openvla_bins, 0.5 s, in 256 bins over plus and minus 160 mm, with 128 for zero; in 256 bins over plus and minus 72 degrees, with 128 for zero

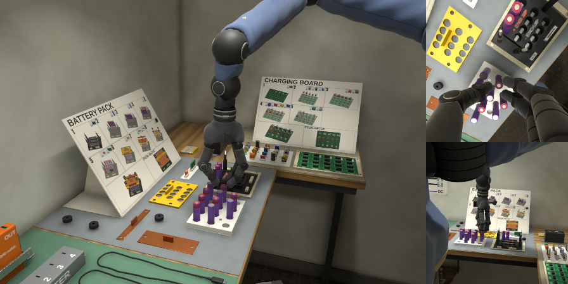R 27 104 944, -2 94 35, 98 -5 20, 18, tips 0 -21 176, 15 20 178, -15 20 178. Base. Camera 1320, 1 -94 -35

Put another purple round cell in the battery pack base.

128 136 131 128 128 128 31 128 128 128 128 128 128 128 128 128 128 128 128
